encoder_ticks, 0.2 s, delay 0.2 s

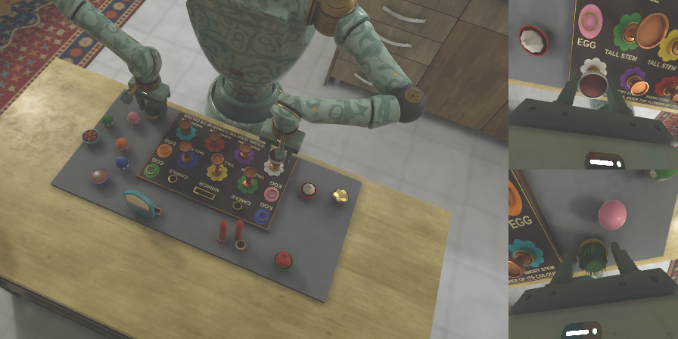R joints 112 41 -127 128 -125 72 70, 382 -180 40, -1 0 -100, -1 -100 0, 64. L joints 87 59 -88 129 109 -104 -78, 404 236 89, 0 0 -100, -1 -100 0, 50. Torso joints 225. Base. Camera 1069 330 1096, -50 -12 -86, -37 92 9
3318,2512,599,3508,622,2870,2840,64,3042,2723,1042,3516,3283,867,1162,50,225,0,0,2048

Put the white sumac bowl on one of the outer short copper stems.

3309,2511,597,3505,612,2866,2845,64,3036,2723,1041,3515,3274,871,1160,47,225,0,0,2048
